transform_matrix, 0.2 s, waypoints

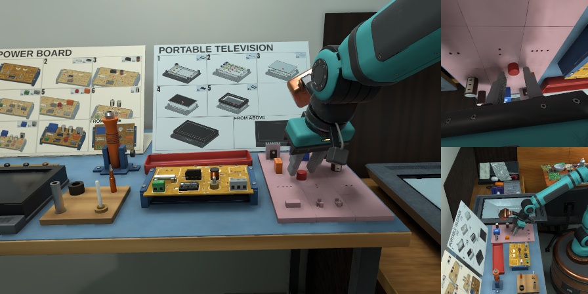R 642 59 25, 49 7 -87, -14 99 0, 32. Camera 59 294 283, 94 -12 -33, -13 -99 -2
matrix: -0.860 -0.137 0.492 0.642 -0.118 0.991 0.068 0.059 -0.497 0.001 -0.868 0.025; gripper: 0.032

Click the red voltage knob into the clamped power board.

matrix: -0.860 -0.127 0.495 0.642 -0.111 0.992 0.061 0.058 -0.499 -0.002 -0.867 0.021
